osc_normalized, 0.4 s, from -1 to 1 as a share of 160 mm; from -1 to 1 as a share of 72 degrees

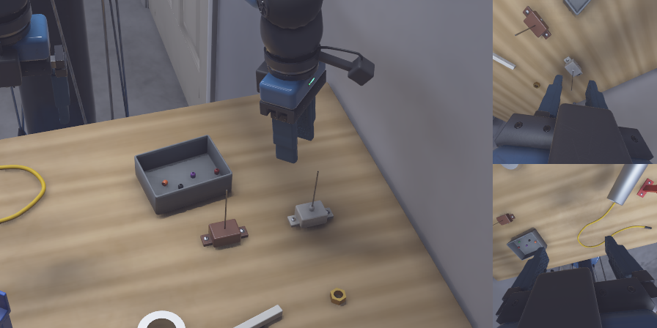R 612 -8 241, 0 0 -100, 0 -100 0, 94. L 602 340 137, 8 10 -99, -77 64 0, 40. Camera 1355 82 905, -67 17 -72, 20 98 5

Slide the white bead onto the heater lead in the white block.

done
